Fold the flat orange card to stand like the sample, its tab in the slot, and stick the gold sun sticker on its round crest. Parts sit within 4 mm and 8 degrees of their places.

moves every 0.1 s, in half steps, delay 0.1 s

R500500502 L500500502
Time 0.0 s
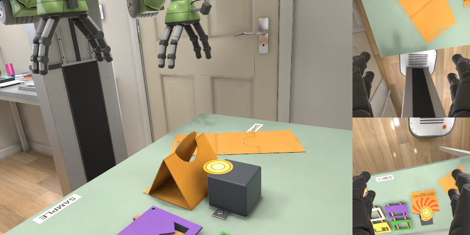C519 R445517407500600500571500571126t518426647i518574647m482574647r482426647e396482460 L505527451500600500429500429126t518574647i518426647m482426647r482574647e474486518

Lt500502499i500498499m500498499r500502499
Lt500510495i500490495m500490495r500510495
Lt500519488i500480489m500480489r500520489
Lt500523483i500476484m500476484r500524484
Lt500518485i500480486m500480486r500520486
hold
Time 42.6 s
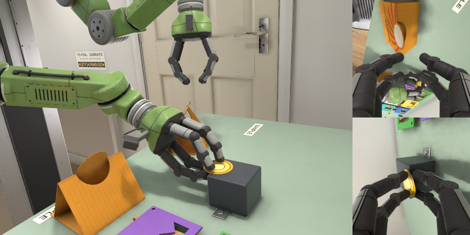C519 R510564366572547449462588527004t519488646i518509647m482511647r482490647e392510388 L508535419496597476599500485024t519520647i518480647m482481647r482519647e452502474

Rt500504500m500495500r500501499
Rt500504500m500495500r500500499
Rt500501500i500497499m500499500r500504499
Rt500506497i500488494m500490495r500515494
Rt500513493i500478488m500482489r500524488
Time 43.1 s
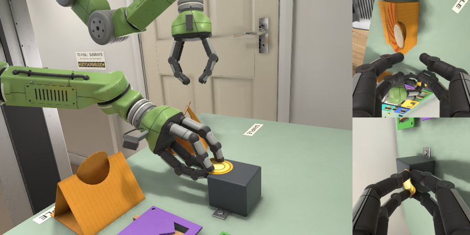C519 R510564366572547449462588527000t519492647i518506648m482506647r482491647e392510388 L508535419496597476599500485024t519520647i518480647m482481647r482519647e452502474

Rt500517490i500473483m500476485r500529483
R498498502r500528484
Ri500474484m500478487
R495496505t500515492
R491494506 L498498502
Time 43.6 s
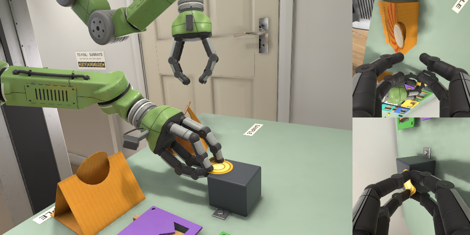C519 R510563366572547449462588527000t519493645i518504646m482504645r482493647e392510388 L509535419496597476599500485024t519520647i518480647m482481647r482519647e452502474

R488492508
R484490511
R481484513
R479476514
R477466516m500477486
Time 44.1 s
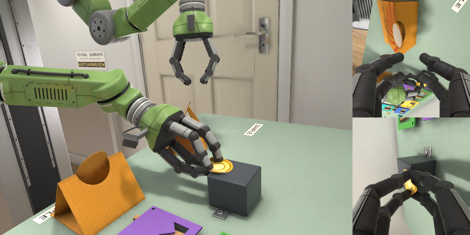C519 R510563366572547449461588527000t518493646i518504647m482505646r482494647e391510388 L509535418496597476599500485024t519520647i518480647m482481647r482519647e452502474

R479460516
R486468511
R498484502
hold
hold
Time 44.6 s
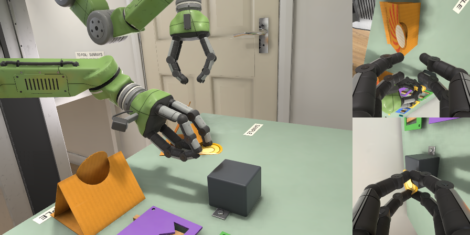C519 R506556369572547449462588527000t518493646i518504647m482505646r482495647e388508387 L508535419496597476599500485024t519520647i518480647m482481647r482519647e452502475

hold
hold
hold
hold
hold
